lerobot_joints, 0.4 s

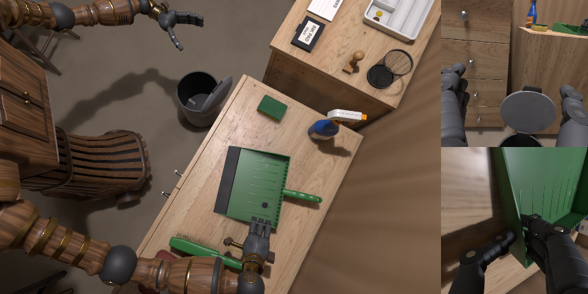R joints 36 37 55 66 -85 -81, 662 -475 832, 37 49 -79, 37 70 61, 0, tips 0 -6 143, 23 8 146, 0 9 147, -23 11 146. L joints 13 27 51 124 -66 -22, 612 334 747, 66 -74 -7, -75 -67 1, 126, tips 0 76 145, 23 -74 147, 0 -74 147, -23 -74 147. Torso joints 710. Camera 567 -364 1740, 4 19 -98, 97 -26 -1
{"right_j1.pos": 35.7, "right_j2.pos": 37.4, "right_j3.pos": 54.6, "right_j4.pos": 66.0, "right_j5.pos": -84.9, "right_j6.pos": -80.5, "right_grip.pos": 0, "right_thumb_x.pos": 0.0, "right_thumb_y.pos": -6.1, "right_thumb_z.pos": 142.9, "right_index_x.pos": 23.0, "right_index_y.pos": 8.3, "right_index_z.pos": 146.3, "right_middle_x.pos": 0.0, "right_middle_y.pos": 9.2, "right_middle_z.pos": 146.9, "right_ring_x.pos": -23.0, "right_ring_y.pos": 11.2, "right_ring_z.pos": 146.5, "left_j1.pos": 12.6, "left_j2.pos": 27.0, "left_j3.pos": 51.2, "left_j4.pos": 124.0, "left_j5.pos": -66.4, "left_j6.pos": -21.5, "left_grip.pos": 100, "left_thumb_x.pos": 0.0, "left_thumb_y.pos": 75.8, "left_thumb_z.pos": 144.9, "left_index_x.pos": 23.0, "left_index_y.pos": -74.1, "left_index_z.pos": 146.5, "left_middle_x.pos": 0.0, "left_middle_y.pos": -74.1, "left_middle_z.pos": 146.5, "left_ring_x.pos": -23.0, "left_ring_y.pos": -74.1, "left_ring_z.pos": 146.5, "t1.pos": 709.5}

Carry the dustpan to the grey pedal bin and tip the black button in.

{"right_j1.pos": 35.7, "right_j2.pos": 37.5, "right_j3.pos": 54.8, "right_j4.pos": 66.4, "right_j5.pos": -85.0, "right_j6.pos": -80.4, "right_grip.pos": 0, "right_thumb_x.pos": 0.0, "right_thumb_y.pos": 16.9, "right_thumb_z.pos": 129.9, "right_index_x.pos": 23.0, "right_index_y.pos": -7.7, "right_index_z.pos": 138.3, "right_middle_x.pos": 0.0, "right_middle_y.pos": -9.8, "right_middle_z.pos": 138.0, "right_ring_x.pos": -23.0, "right_ring_y.pos": -5.7, "right_ring_z.pos": 138.5, "left_j1.pos": 12.5, "left_j2.pos": 27.0, "left_j3.pos": 51.4, "left_j4.pos": 124.0, "left_j5.pos": -66.3, "left_j6.pos": -21.4, "left_grip.pos": 100, "left_thumb_x.pos": 0.0, "left_thumb_y.pos": 73.7, "left_thumb_z.pos": 144.9, "left_index_x.pos": 23.0, "left_index_y.pos": -72.1, "left_index_z.pos": 146.5, "left_middle_x.pos": 0.0, "left_middle_y.pos": -72.1, "left_middle_z.pos": 146.5, "left_ring_x.pos": -23.0, "left_ring_y.pos": -72.1, "left_ring_z.pos": 146.5, "t1.pos": 709.6}
